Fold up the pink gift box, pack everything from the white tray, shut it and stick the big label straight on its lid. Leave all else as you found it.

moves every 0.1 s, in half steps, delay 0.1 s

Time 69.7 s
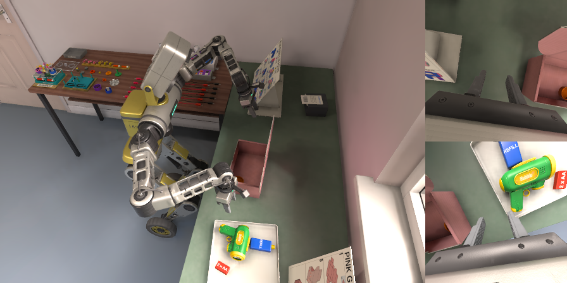C548 R502768395513599495461500408050e428720378 L541758525540591489473500404044e497704600

R476516384499504498500
R476516384497506500500
R476514384498506501500
R476514384500506500500
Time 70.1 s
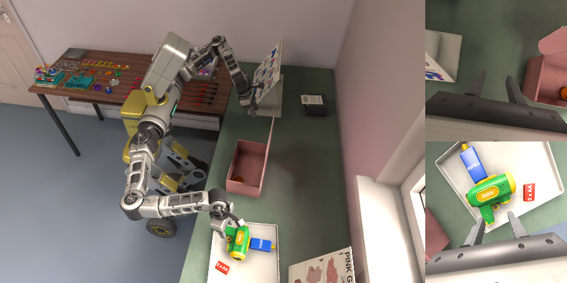C548 R497771370512599494457500410050e419723377 L541759525540591489473500404044e497704600

R474516385500506500500
R474516392
R487516432497502500500
R498514477
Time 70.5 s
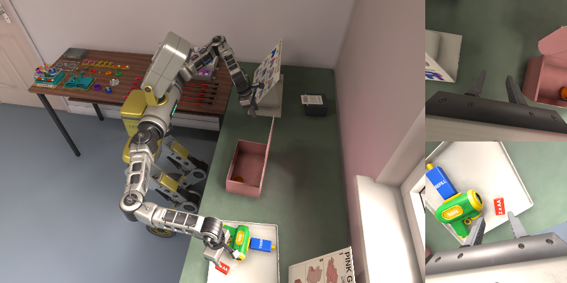C548 R491774347512599494454500411050e418724377 L541759525540591489473500404044e497704600

R502508499
hold
hold
R501500502
R501504502500502500500
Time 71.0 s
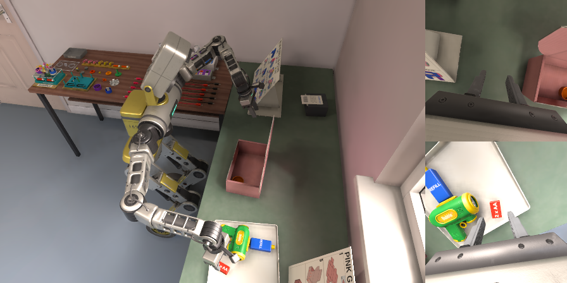C548 R491776346512599493454500411050e418725377 L541759525540591489473500404044e497704600

R501530502500512500500
R501558502500520500500
R501572502502516499500e503504500 Le500502500
R500570500
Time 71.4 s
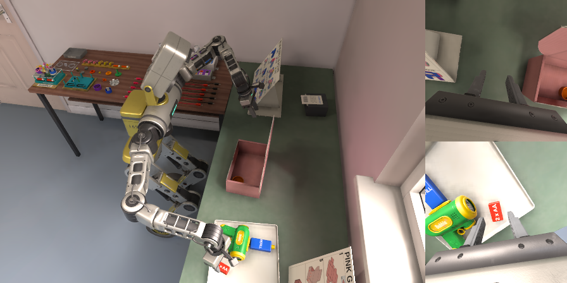C548 R492784346511599492446500416050e418726377 L541759525540591489473501404044e497704600

R500548500
R498530501500500500495
hold
R501502502500500500495
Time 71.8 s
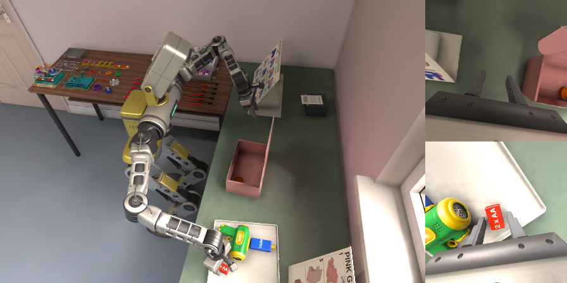C548 R491794346512599492445500417045e419727377 L541758525540591489473500404044e497704600

hold
R500500500500500500495
hold
R500500500500500500495
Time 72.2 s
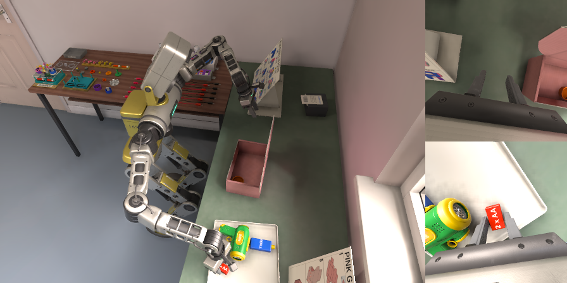C548 R492794346512599492445500417035e419727377 L541759525540591489473500404044e497704600

R500500500
R500500500500500500495
hold
R500500500500500500495
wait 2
R500446500
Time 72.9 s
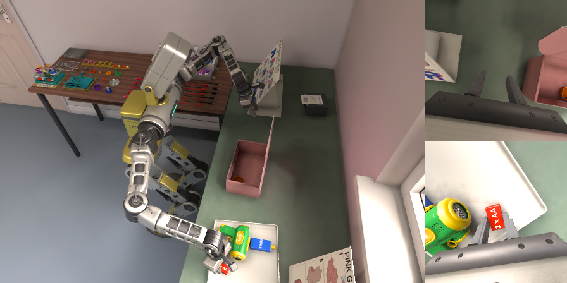C548 R492794346512599492445500417030e419727377 L541759525540591489473500404044e497704600

R502398506500498500500
R508394531500496500500
R517422560498494501500
R527452590498492501500
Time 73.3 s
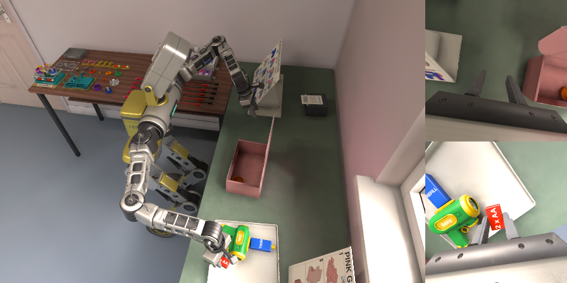C548 R492778349512599493446501416030e418725377 L541758525540591489473500404044e497704600

R532472613501490502500
R535482624503490500500
R536484625502490499500e532486503
R534486627500490500500e541482505
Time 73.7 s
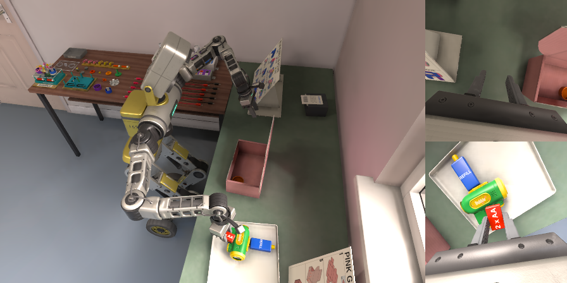C548 R499770371512599493451500413030e420723377 L541759525540591489473501404044e497704600

R536484625501488502500e553482508
R539488623503488500500e565480514
R545490621502488499500
R553494618500488500500
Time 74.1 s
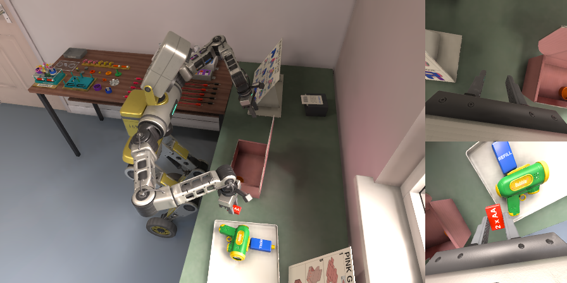C548 R506767398512599494459500409030e431719379 L541759525540591489473501404044e497704600

R560498615500488500500
R565502611502488499500
R566506605502488499500e592486554
R557522587500490500500
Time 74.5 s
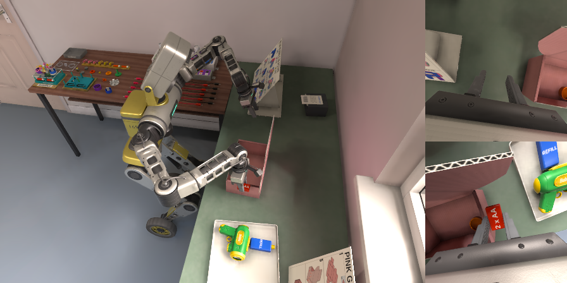C548 R519766423513599495467499406030e451716386 L541758525540591489473501404044e497704600

R542540563500494500500
R522566533
R507584510
R500592500
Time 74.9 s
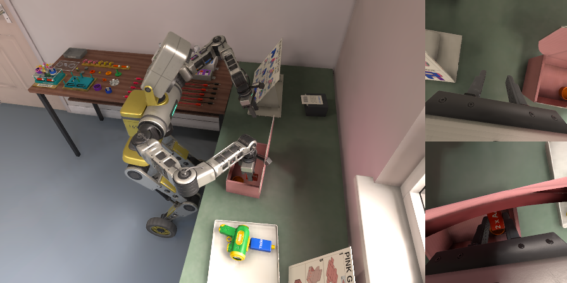C548 R528775437513599496472499404030e464718395 L541759525540591489473501404044e497704600

R499588498e502532499
R499564498
R499534498
R500512500
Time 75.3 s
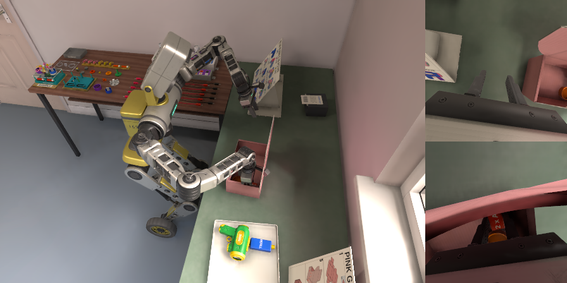C548 R528792437513599496472500404030e465725395 L541759525540591489473500404044e497704600

R500504500500498500510
R501504502500498500507
hold
hold
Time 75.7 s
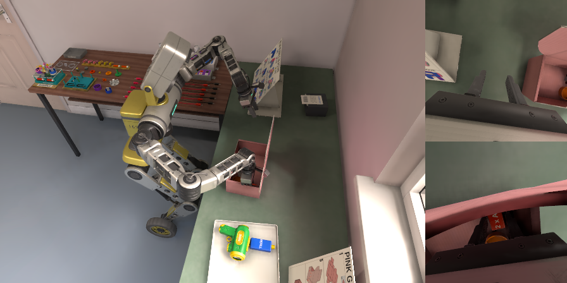C548 R528794437513599496472499404037e465726396 L541758525540591489473500404044e497704600

hold
R500502500
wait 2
R501450502
R500396500
R498370497
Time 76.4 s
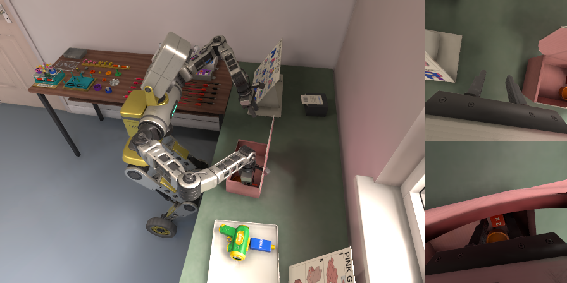C548 R528787437513599496472500404037e465724396 L541759525540591489473501404044e497704600

R492384486500500500526e482448493
R471424451
R449466415500498500500
R437494395 L499500498
